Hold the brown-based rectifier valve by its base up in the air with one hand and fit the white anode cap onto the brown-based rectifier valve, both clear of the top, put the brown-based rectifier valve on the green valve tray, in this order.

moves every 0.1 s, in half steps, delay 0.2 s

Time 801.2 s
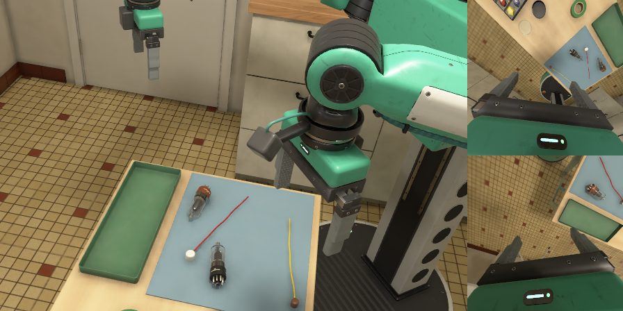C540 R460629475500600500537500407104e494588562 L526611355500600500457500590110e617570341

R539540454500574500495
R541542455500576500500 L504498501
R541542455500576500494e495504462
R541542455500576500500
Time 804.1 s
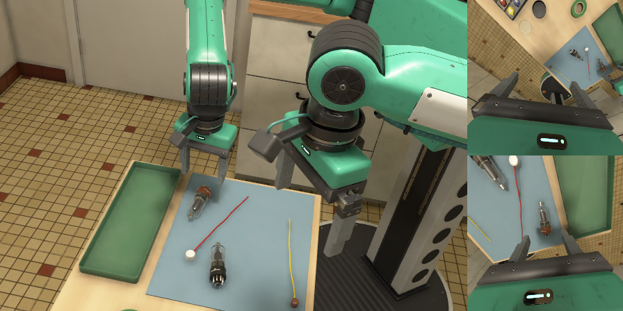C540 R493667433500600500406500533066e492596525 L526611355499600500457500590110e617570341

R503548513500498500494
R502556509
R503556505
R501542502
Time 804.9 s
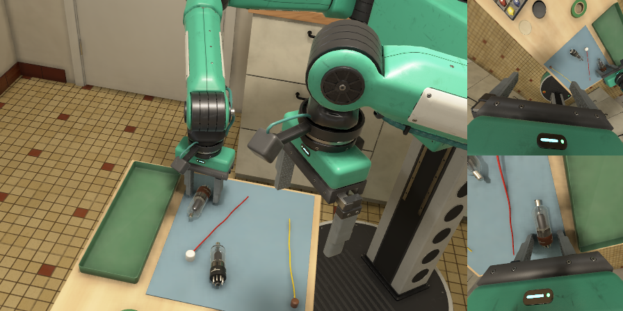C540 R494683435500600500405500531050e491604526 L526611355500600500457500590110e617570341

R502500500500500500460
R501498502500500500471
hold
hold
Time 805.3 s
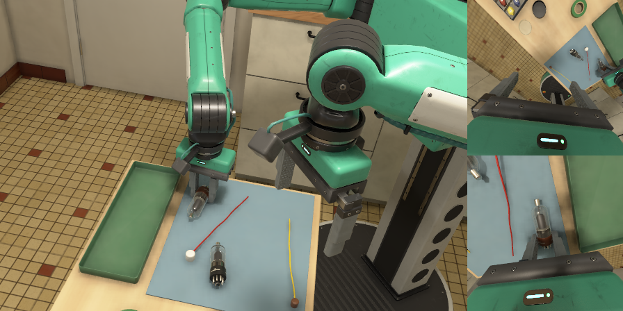C540 R494684435500600500405500531028e491605525 L526611355499600500457500590110e617570341

L501498504500500500497
L496506509
L487518517500498500489
R500486502 L473544534500496500500
R500468502498498500500 L459566549500492500487
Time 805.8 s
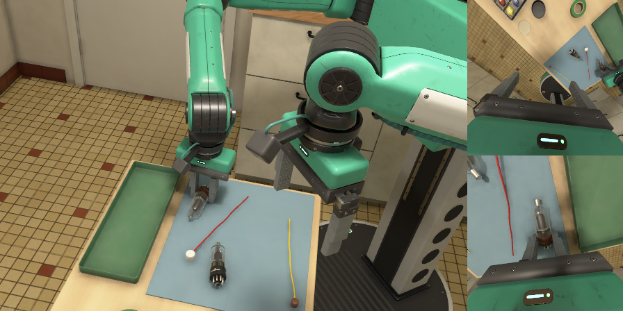C540 R494684435500600500405500531028e491605526 L526612356499600500457500590097e617570341

R496432499495494497500e500466515 L450582559500492500500
R490400498487490495500 L447584563500492500488
R479382493472478489500 L447586563500492500500e428522523
R469386490456464485500 L446586565500492502487e427522527
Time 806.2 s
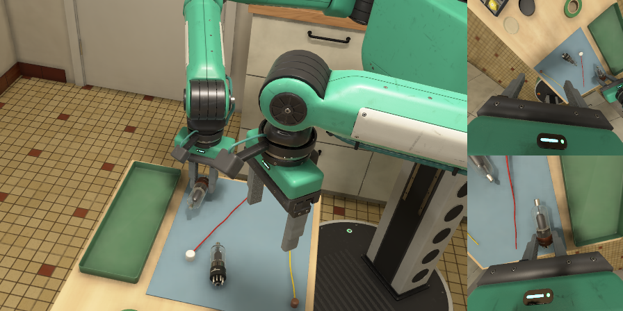C540 R493674435501600497404502528028e491601527 L516627365500600500452500588073e608573342

R460412488444458486500 L444588566500490502500
R458448487437456488500 L444588564500490500487
R456476485434458491500 L445588562500492500500
R456488485435460496500 L445586560500492502489
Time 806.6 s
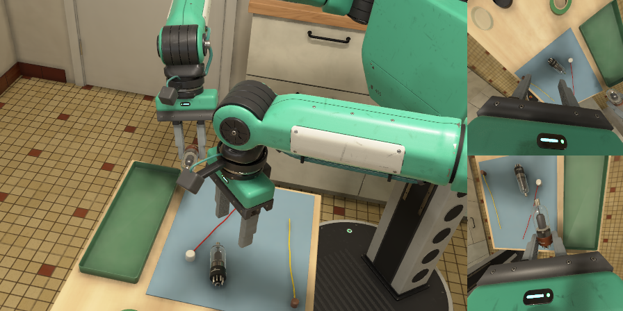C540 R486653432515593467401515499028e490599541 L504646379500600500446500584048e593578348

R460490488434464500500 L450582559500492502500e428538546
R463492491437470503500 L455576555500492502497
R472494495455482505500 L470552538500494502500
R487496495474490504500 L484528521
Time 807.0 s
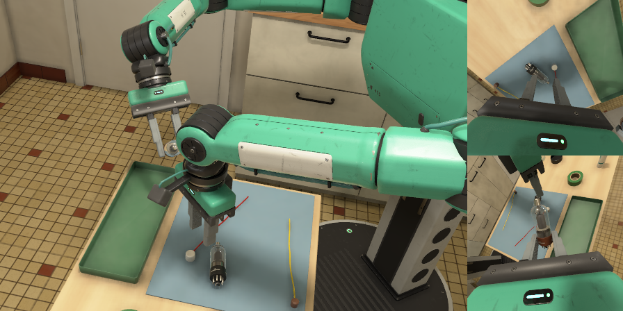C540 R477650430531569435407508465028e490617553 L493664391501600500441501581031e578586356

R499496496487496501500 L494508507
L501500502502500500500
L502498500
hold
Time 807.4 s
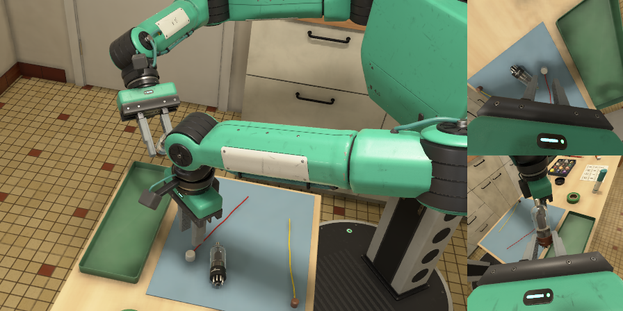C540 R474649429534557426409500458028e492627555 L489670396500600499440500580031e571590361

hold
R502498500
R502498499 L504496499
R505496497 L506496500
hold
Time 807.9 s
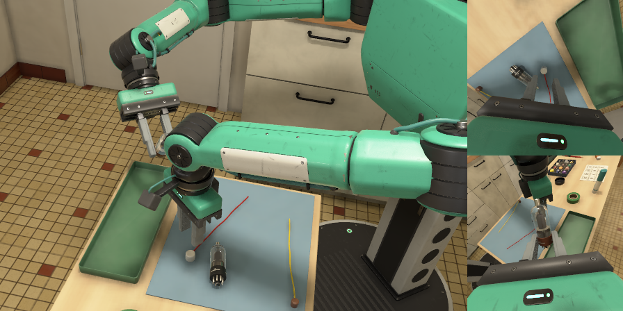C540 R474649429535557426409500458028e492627555 L489670396500600500440500580031e571591361

hold
hold
L502502499
L502510499
L501526496
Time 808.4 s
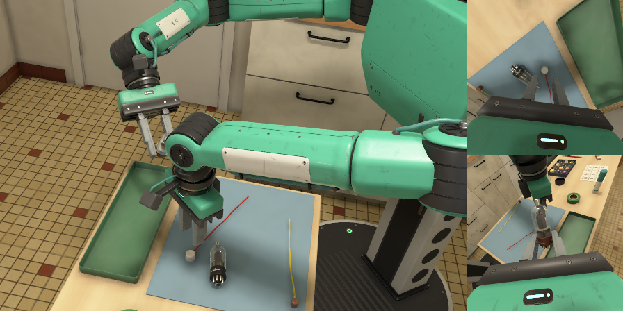C540 R474649428535557426409500458028e492627555 L489670395500600500440500580031e572590360

L500540498
L502546499
L504546501
R502498500 L502536500
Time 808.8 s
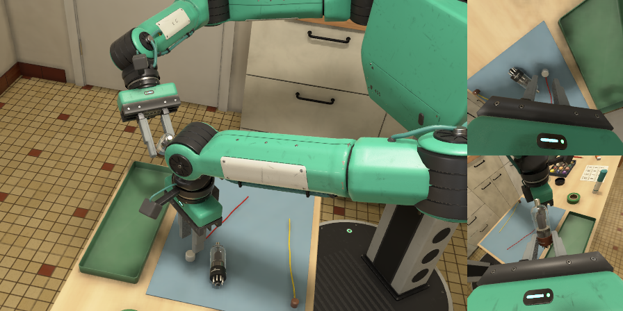C540 R474649429535557426409500458028e492627555 L489675395500600500440500580031e571593360

L502524500
L502512499
L502502499500500502469
hold
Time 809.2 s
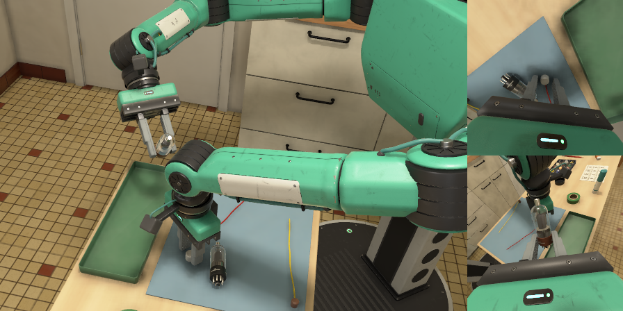C540 R474649429535557426409500458028e492627555 L489684395500600500440500580031e570598361

hold
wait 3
L502496500
L502486500
L502470500
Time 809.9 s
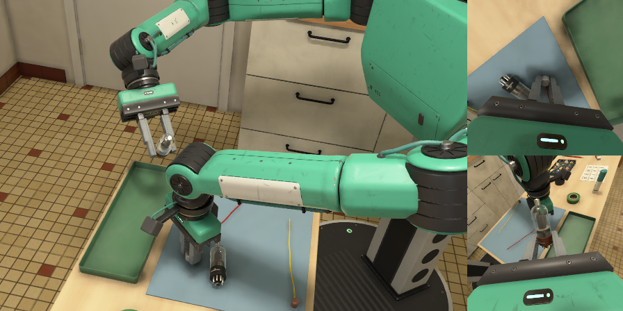C540 R474649429535557426409500458028e492627555 L489684395500600500440500580017e570598360

L502436500e503468503
L504402501e507450504
L504380501e512444503
L502376500e511446507
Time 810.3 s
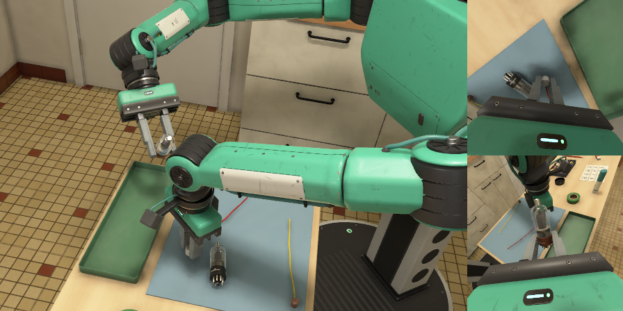C540 R474649428535557426409500458028e492627555 L489678395499600500440500580017e571594360

L500372502
L499374506502500500500
L493378521515504506500
L486390538528510513500
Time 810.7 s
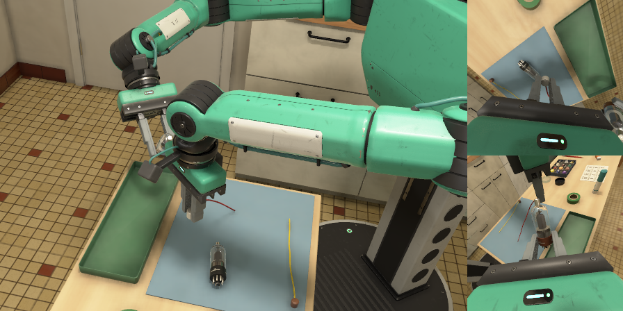C540 R474649429535557426409500458028e492627555 L489652395499600500440500580017e575582361

L478420554540516523500e512510485
L473452565548518529500e508532477
L470480571550518529500
L470496569548516531500
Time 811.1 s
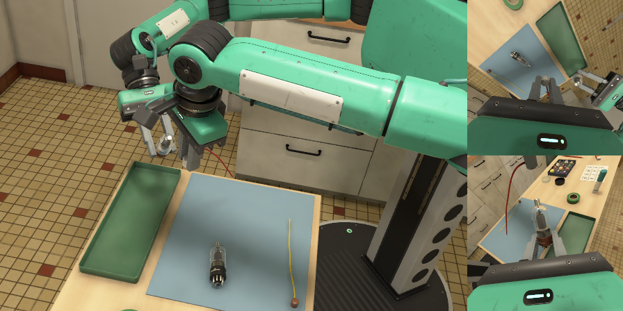C540 R474649429535557426409500458028e492627555 L486629402491598518447480582017e578577359

L478504552533510523500
L490504531519504513500
L498502516509502506500
hold
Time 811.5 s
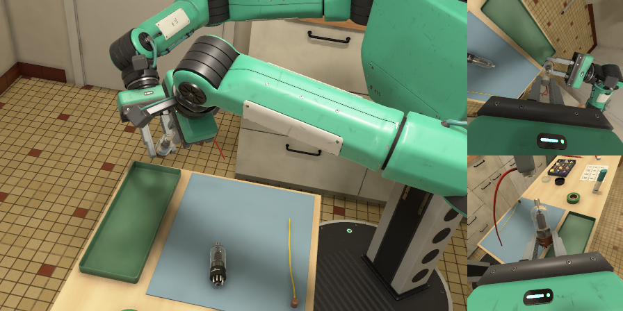C540 R474649428535557426409500458028e492627555 L480627416477584549463446576017e579588354

hold
hold
hold
hold
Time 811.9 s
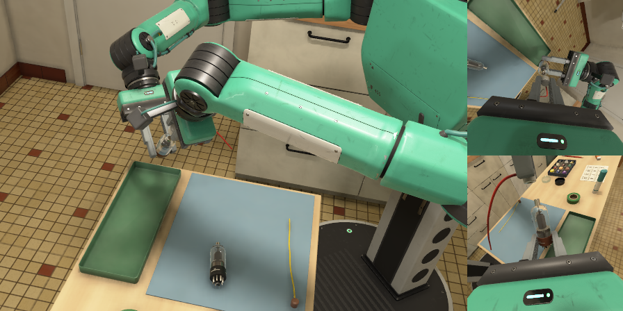C540 R474649428535557426409500458028e492627555 L479627417475581552465442574017e579590354

L501500502
hold
L501500502
hold
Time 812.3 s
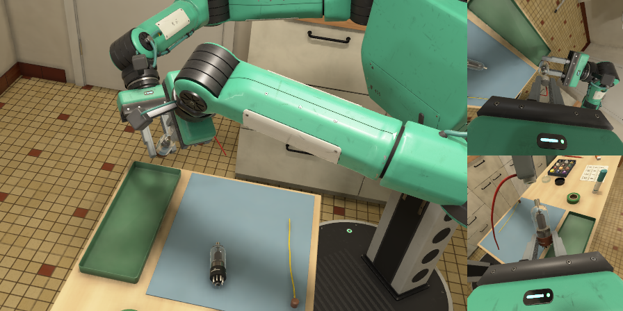C540 R474649428535557426409500458028e492627555 L479628418475582552465442574017e579590354

hold
hold
hold
hold
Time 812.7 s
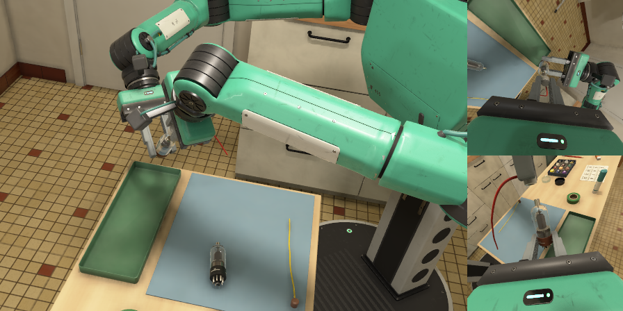C540 R474649428535557426409500458028e492627555 L479628418475582552465442574017e579590354

hold
hold
L502502500
L500506500
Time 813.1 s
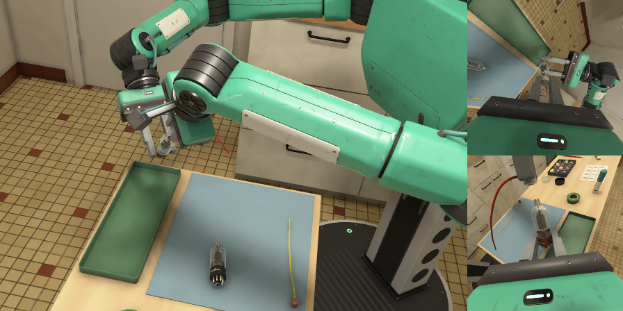C540 R474649428535557426409500458028e492627555 L479628418475582552465442574017e579590354

L500512502
L499516504
L499514506
L498510508
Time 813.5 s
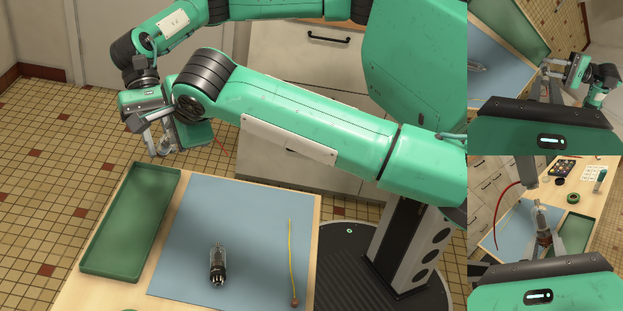C540 R474649428535557426409500458028e492627555 L479630418475582552465442574017e578591354

L498510508
L500510508
L500510508
L499512510
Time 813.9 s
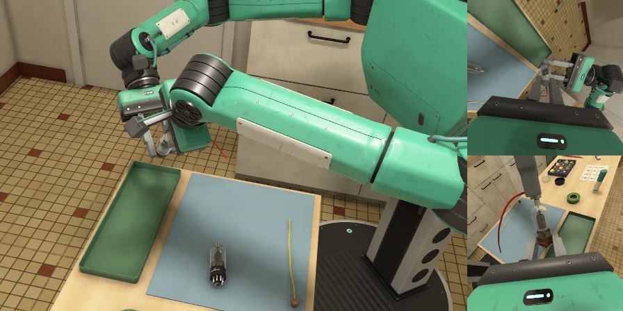C540 R474649429535557426409500458028e492627555 L478633419475582552465442574017e577593355

L499514512
L498516514
L498518514
L498520516
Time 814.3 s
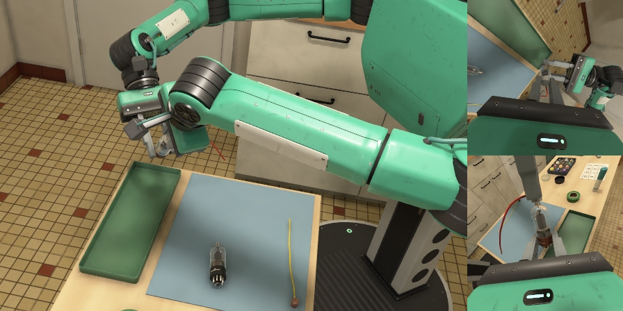C540 R474650429534558426409500458028e492627555 L477635420475582552465442574017e576593355

L498518514e489506510
hold
L502504507
L506496501
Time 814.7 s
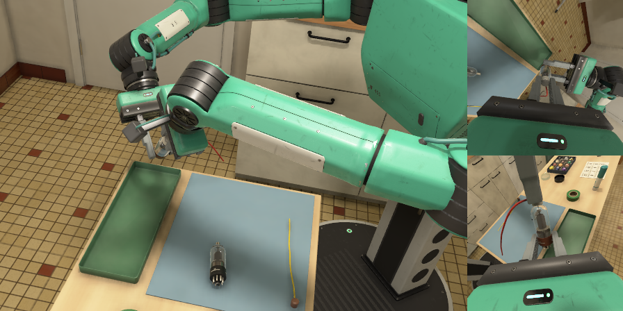C540 R473651429534558426409500458028e492627555 L476636421475581552465442574017e576594356

L509490496
L508486494
L505490495
hold
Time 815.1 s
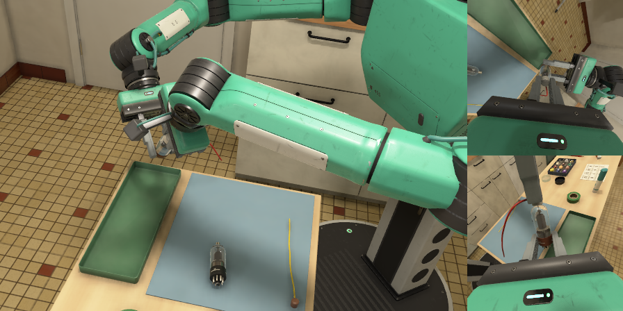C540 R474649429535558426409500458028e492627555 L477635420475582552465442574017e576593355

hold
hold
hold
hold
